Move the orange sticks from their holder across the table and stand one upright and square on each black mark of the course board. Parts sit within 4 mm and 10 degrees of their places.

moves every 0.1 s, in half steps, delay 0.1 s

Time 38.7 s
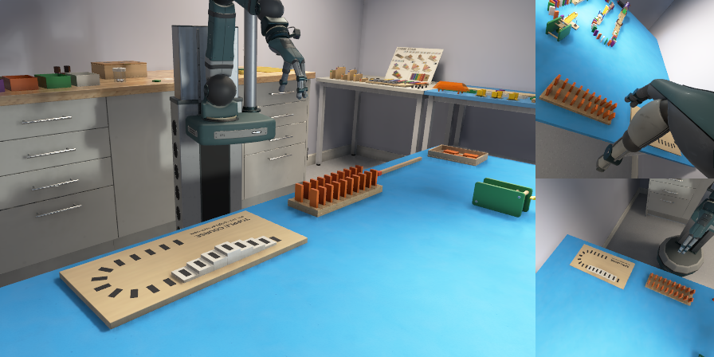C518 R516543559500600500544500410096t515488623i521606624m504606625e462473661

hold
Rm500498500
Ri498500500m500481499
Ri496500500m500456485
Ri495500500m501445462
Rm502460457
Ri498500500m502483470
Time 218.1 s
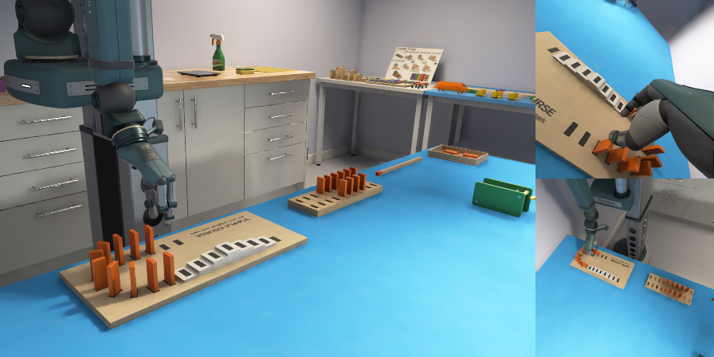C518 R451587446501600499569498427017t515524624i515570625m506544574e423447470

B496500500
B488500500
B479500499
B470500499
B462500499
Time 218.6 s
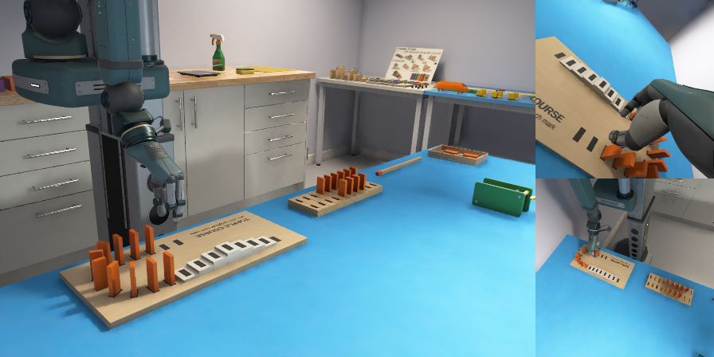C518 R457587453501600499569498427017t515524624i515570625m506544574e428447475

B454500499
B448500499
B442500499
B437500499
B432500498
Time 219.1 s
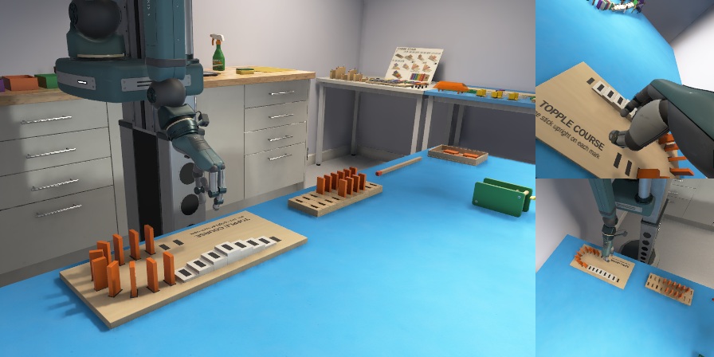C518 R476587471501600499569498427017t515524624i515570625m506544574e448447495

B430500498
B428500498
B427500499
B427500499
B429500499
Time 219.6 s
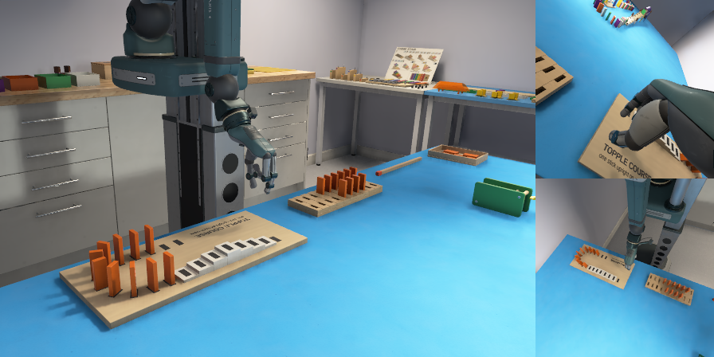C518 R505587501501600499568498427017t515524624i515570625m506544574e475447522

B432500498
B436500498
B441500499
B446500499
B452500499
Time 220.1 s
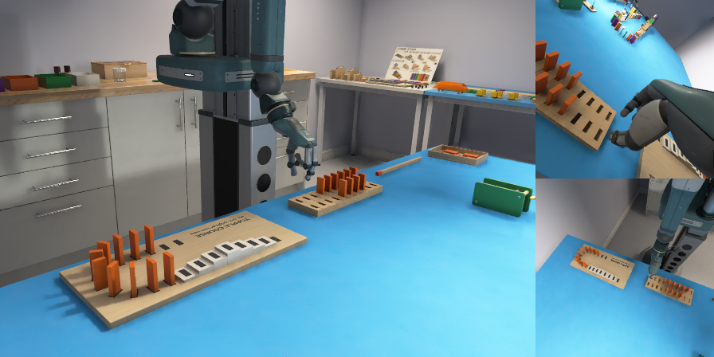C518 R527587522501600499568498427017t515524624i515570625m506544574e498447545

B459500499
B468500499
B477500499
B485500500
hold
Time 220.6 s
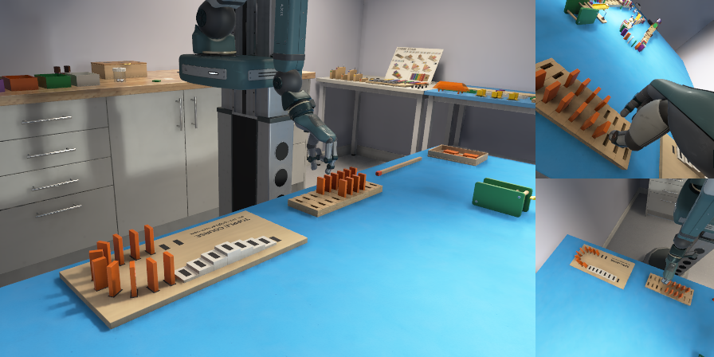C518 R536587531501600499568498426017t515524624i515570625m506544574e509447555

hold
hold
hold
hold
hold
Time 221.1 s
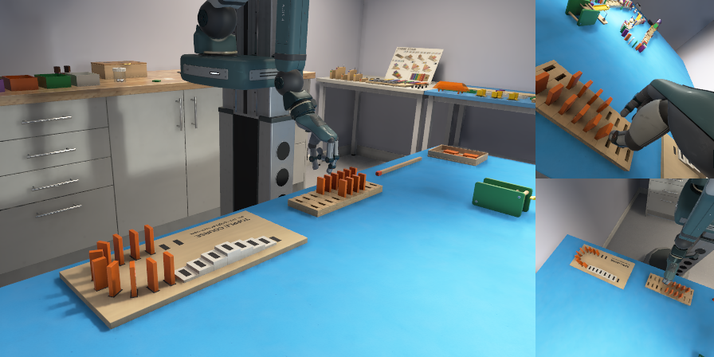C518 R537587532501600499568498426017t515524624i515570625m506544574e509447556

hold
R498518504
R499534505498498501500
R499538505
R501530502
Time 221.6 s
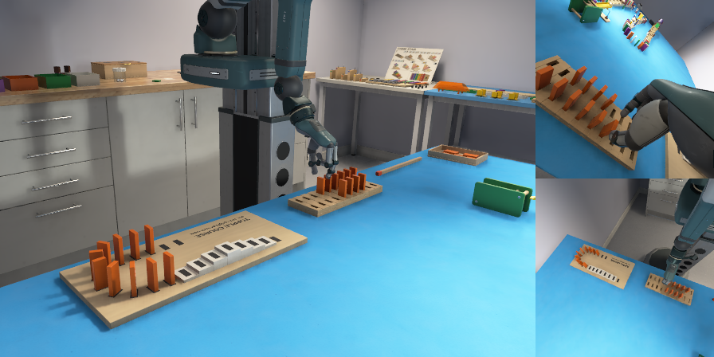C518 R536594532501600499569498427017t515524624i515570625m506544574e512452553

R501518502500500500500
R500510500
hold
hold
R500500500t500503500i500496500
hold
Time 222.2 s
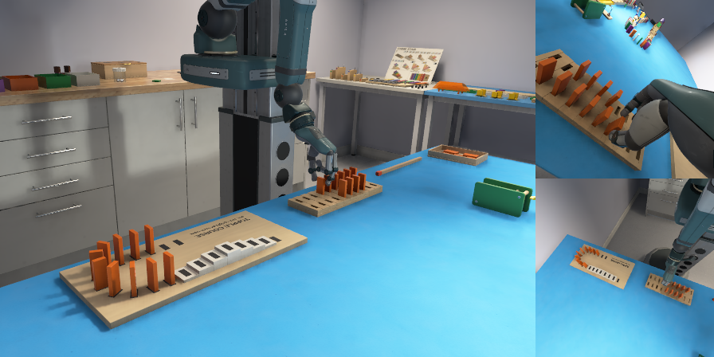C518 R536596532501600498569498427017t515524624i515570625m506544574e513455552

Ri500496500
Rt500503501i500496500
Ri500496500
Rt500503500i500495500
Ri500495500
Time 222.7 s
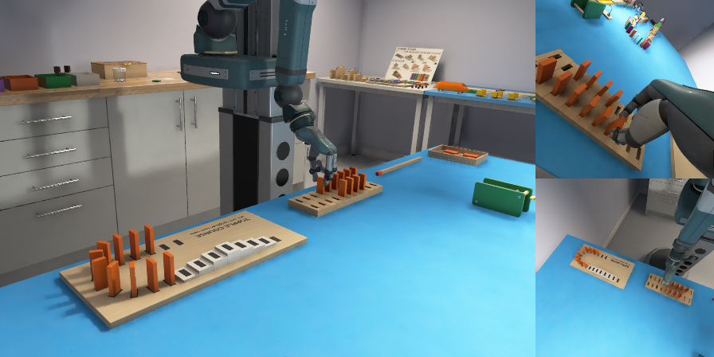C518 R536596532501600498569498427010t515528625i516564625m506544574e513455552

Rt500504499i500497499
Rt500505499m500500497
Rt500507499i501496499
Rt500506499m500500497
Rm500500497
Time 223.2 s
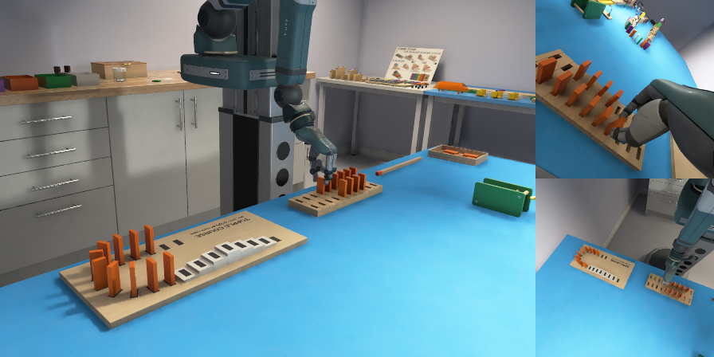C518 R536596532501600498569498427009t515530625i516563626m506544571e513455552

hold
R498498501
R498486501
R500468500
R500438500
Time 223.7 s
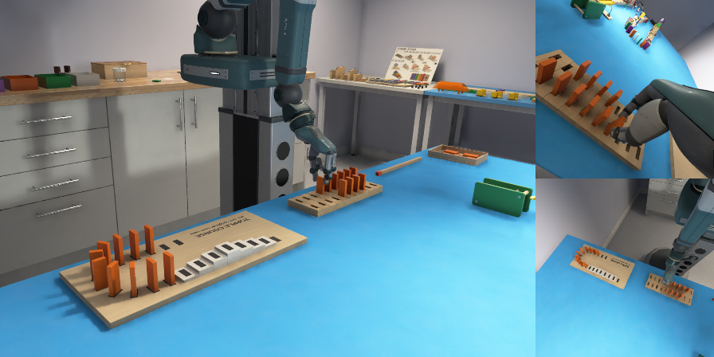C518 R536593532501600498569498427009t515530625i516563626m506544569e512452553

R500416500
R505428492
R515458482
R528482465
R538494450500502500500
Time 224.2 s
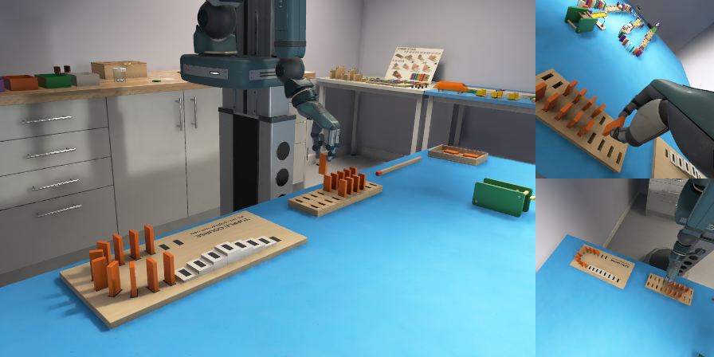C518 R538579530501600498568498427009t515530625i516563626m506544569e505440560

R545498438
R547500435500502500500
R543500444
R533500457
R516500476
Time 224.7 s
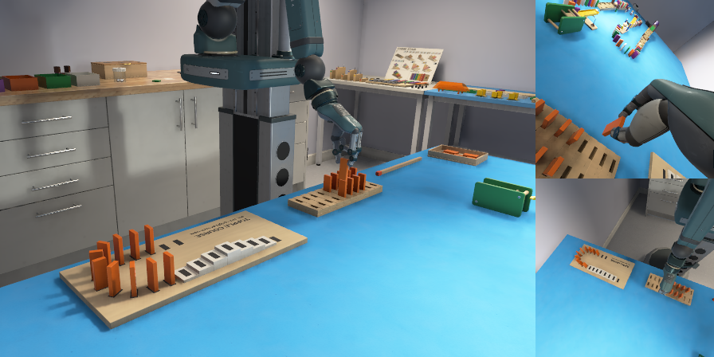C518 R550578515500600499567499426009t515530625i516563626m506544569e507444557

R505498492
hold
hold
hold
B504500500
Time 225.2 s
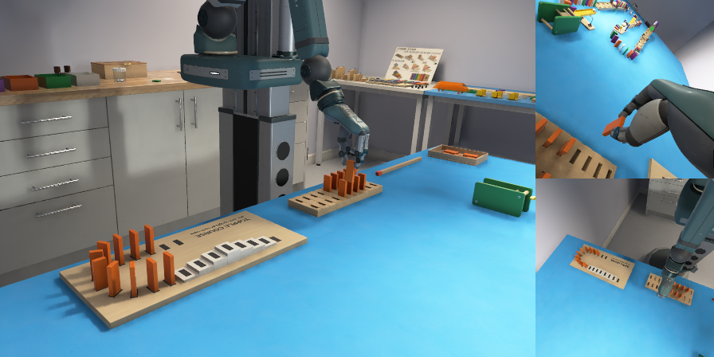C518 R551578513501600498567498426009t515530625i516563626m506544569e507444557

B512500500
B521500500
B530500501
B538500501
B545500501
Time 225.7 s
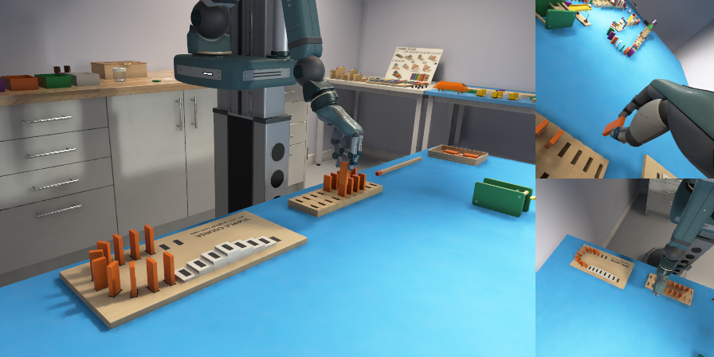C518 R544578506501600498567498426009t515530625i516563626m506544569e498444548

B551500501
Rt501504499i500495498m500500499 B558500502
B563500502
B567500502
B570500501
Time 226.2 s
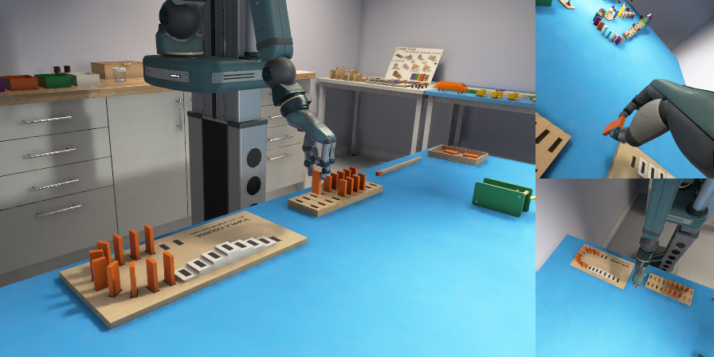C518 R523578486501600498568498426009t516529625i515563625m506544569e476444527

B572500501
B573500501
B572500502
B571500502
B568500502
